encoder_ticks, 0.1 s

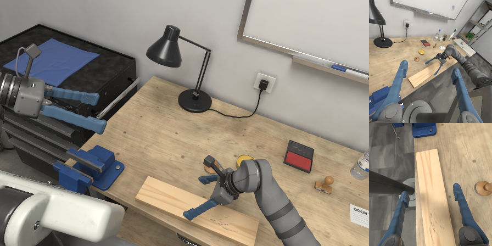R joints 43 60 -34 129 -115 101 -59, 401 -174 103, 4 54 -84, 100 -6 0, 124. L joints 79 41 -11 141 -117 113 18, 335 96 434, 47 -76 -45, -76 -61 24, 124. Camera -64 -210 891, 69 16 -71, 31 -95 9
2535,2727,1657,3517,734,3199,1377,124,2942,2511,1924,3652,721,3330,2255,124

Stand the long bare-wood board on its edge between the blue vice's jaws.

2535,2730,1650,3518,727,3200,1376,124,2942,2511,1924,3652,721,3330,2255,124
